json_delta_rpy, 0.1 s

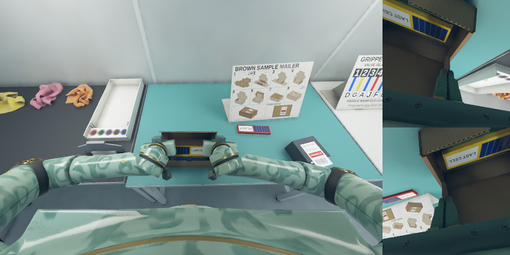R 386 -96 151, 69 -1 -72, 7 100 5, 2. L 384 114 151, 69 3 -73, -12 99 -7, 2. Base. Head 0 55. Camera 98 0 667, 57 0 -82, 0 -100 0

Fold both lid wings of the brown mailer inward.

{"right": {"position": {"x": -5.2, "y": 0.0, "z": -9.8}, "rotation": {"roll": -0.5, "pitch": -5.1, "yaw": 0.5}, "grip": 0.00}, "left": {"position": {"x": -5.5, "y": 0.1, "z": -9.1}, "rotation": {"roll": 0.7, "pitch": -5.1, "yaw": -0.2}, "grip": 0.00}}
